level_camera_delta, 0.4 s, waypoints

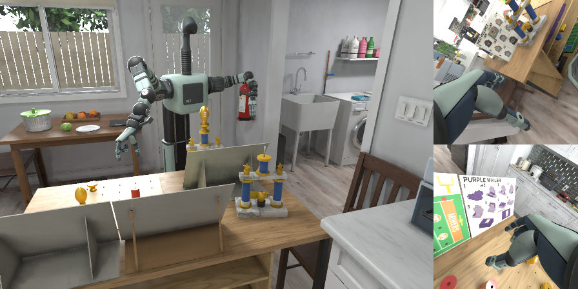R -352 433 1041, 21 93 -30, -81 -1 -59, 43, tips 12 1 104, 12 77 105, 5 36 62, -8 34 56. L 236 459 1872, 1 100 0, 6 0 100, 81, tips 13 10 103, 18 -89 104, 3 -90 105, -11 -90 102. Base. Camera 1507, 0 34 94, 100 -1 0

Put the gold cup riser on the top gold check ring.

R500499501500500500501t500500500i500500500m500500500r500500500 L500500501500500500500 B470431475
